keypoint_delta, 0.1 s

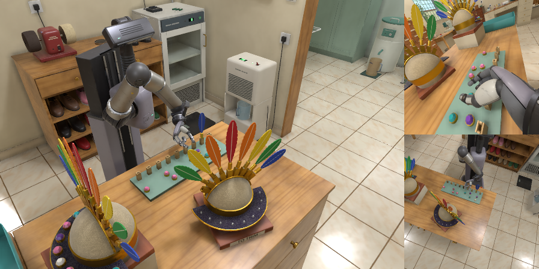R -61 751 979, 70 40 -59, -69 18 -70, 13, tips 13 21 104, 12 58 105, 6 36 62, -8 34 55. Base. Camera 839, -1 58 81, 100 1 0

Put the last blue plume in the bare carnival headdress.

R509503552493506496499500501t500500500i500500500m500500500r500500500 B500500500
